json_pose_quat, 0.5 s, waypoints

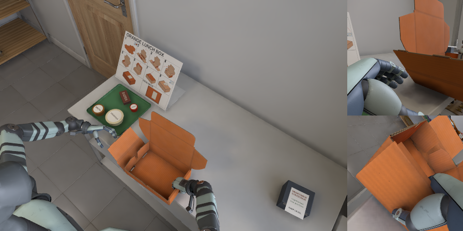R 500 -109 24, -1 6 -100, -5 100 6, 3, tips 13 33 103, 17 49 104, 4 50 104, -10 51 101. L 455 305 79, -12 -86 -50, -90 31 -31, 66, tips 13 0 105, 17 -79 105, 4 -78 105, -10 -79 103. Base. Camera 199 -331 1166, 44 37 -82, 64 -77 0
{"right": {"position": [0.500, -0.109, 0.024], "rotation": [0.004, 0.023, -0.999, -0.028], "gripper": 0.003, "thumb": [0.013, 0.033, 0.103], "index": [0.017, 0.049, 0.104], "middle": [0.004, 0.050, 0.104], "ring": [-0.010, 0.051, 0.101]}, "left": {"position": [0.455, 0.305, 0.079], "rotation": [0.309, 0.440, -0.747, 0.391], "gripper": 0.066, "thumb": [0.013, 0.000, 0.105], "index": [0.017, -0.079, 0.105], "middle": [0.004, -0.078, 0.105], "ring": [-0.010, -0.079, 0.103]}, "base": [0.000, 0.000, 0.000]}

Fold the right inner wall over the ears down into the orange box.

{"right": {"position": [0.500, -0.111, 0.025], "rotation": [0.003, 0.023, -0.999, -0.030], "gripper": 0.000, "thumb": [0.019, 0.067, 0.081], "index": [0.017, 0.025, 0.092], "middle": [0.004, 0.041, 0.100], "ring": [-0.010, 0.046, 0.100]}, "left": {"position": [0.454, 0.304, 0.080], "thumb": [0.013, 0.001, 0.105]}}
